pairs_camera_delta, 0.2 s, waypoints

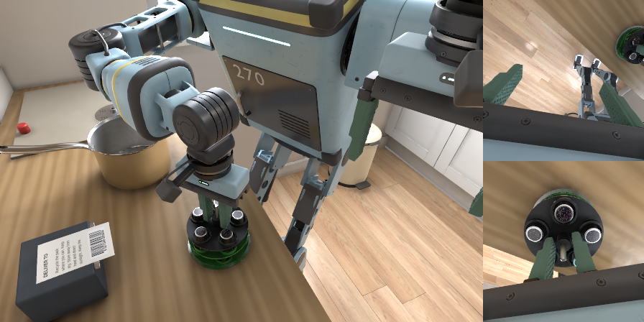R -46 102 547, 1 77 64, -89 -29 36, 25. L 174 11 303, 1 77 64, -74 -42 52, 110. Base. Camera 506, -1 -77 -64

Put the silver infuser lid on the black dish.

R: position x=-1 y=-12 z=-10 | base forward=+0 left=+0 turn_left=+0.0
